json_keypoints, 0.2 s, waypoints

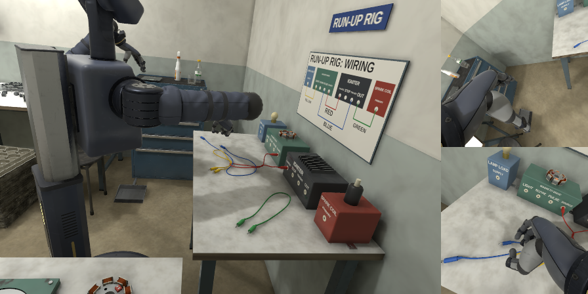R 586 2 78, 10 34 -93, 82 -56 -11, 12, tips 17 28 107, 17 66 108, 6 44 74, -10 40 66, -21 39 60. L 366 489 318, 0 0 -100, -100 0 0, 96, tips 15 12 123, 21 -106 124, 4 -106 125, -13 -107 122, -28 -104 102. Base. Camera -234 -835 494, 65 66 -38, 74 -67 11
{"right": {"points": [573.5, -39.6, 189.6, 572.8, 10.5, 79.4, 599.0, -7.2, 75.8], "thumb": [17.4, 28.1, 106.6], "index": [17.3, 66.3, 107.9], "middle": [6.5, 43.5, 74.1], "ring": [-9.8, 40.5, 66.1], "little": [-21.5, 38.7, 59.9]}, "left": {"points": [365.5, 489.2, 437.6, 307.5, 489.2, 317.6, 423.5, 489.2, 317.6], "thumb": [15.0, 12.0, 123.1], "index": [21.1, -105.7, 124.2], "middle": [4.0, -106.2, 125.3], "ring": [-12.6, -106.9, 121.5], "little": [-28.2, -104.4, 102.2]}, "base": [0.0, 0.0, 0.000]}

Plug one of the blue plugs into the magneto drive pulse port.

{"right": {"points": [578.7, -12.2, 187.3, 574.6, 36.9, 76.8, 602.7, 23.2, 74.2], "thumb": [17.3, 27.6, 106.6], "index": [17.5, 66.7, 107.8], "middle": [6.5, 43.6, 74.3], "ring": [-9.8, 40.7, 65.8], "little": [-21.3, 38.7, 60.0]}, "left": {"points": [365.5, 489.1, 437.6, 307.6, 489.1, 317.6, 423.6, 489.1, 317.6]}}
